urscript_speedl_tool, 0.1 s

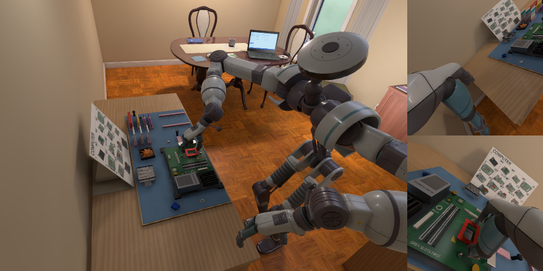R 3 875 954, -2 100 0, -94 -1 -34, 41, tips 22 17 153, 21 99 155, 9 56 79. L 254 713 364, 1 100 -1, 100 -1 -1, 119, tips 22 14 152, 30 -130 154, 6 -130 154. Base. Camera 949, 5 63 78, 100 -9 0

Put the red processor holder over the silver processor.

speedl(in_tool([-0.004, -0.003, 0.013, 0.00, 0.00, 0.00]), a=5) # right
rq_move(201) # right
set_thumb([0.000, 0.000, 0.000]) # right
set_index([0.000, 0.000, 0.000]) # right
set_middle([0.000, 0.000, 0.000]) # right
speedl(in_tool([0.000, 0.000, 0.000, 0.00, 0.00, 0.00]), a=5) # left
rq_move(0) # left
set_thumb([0.000, 0.000, 0.000]) # left
set_index([0.000, 0.000, 0.000]) # left
set_middle([0.000, 0.000, 0.000]) # left
set_base([0.000, 0.000, 0.00])
